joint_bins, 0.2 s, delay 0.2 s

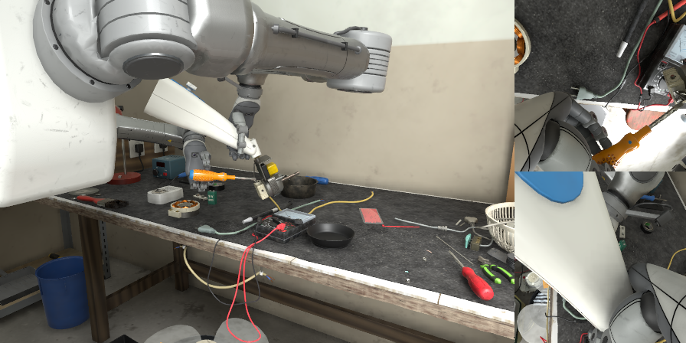R joints 78 37 -67 105 86 -83 30, 574 -15 217, -36 -31 -88, 51 73 -46, 5, tips 17 41 131, 25 66 133, 7 60 131, -10 68 130. L joints 56 43 -64 70 -59 87 -99, 537 65 160, -65 -76 -6, 1 -8 100, 18, tips 15 -31 133, 26 -63 135, 7 -67 134, -11 -65 131. Torso joints 675. Camera -220 -582 389, 82 53 -22, 54 -84 -1

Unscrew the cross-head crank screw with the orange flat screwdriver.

128 128 128 128 128 128 128 0 128 128 128 128 128 128 128 128 128 128 128 128 128 128 128 127 128 128 128 7 128 128 128 128 128 128 128 128 128 128 128 128 128
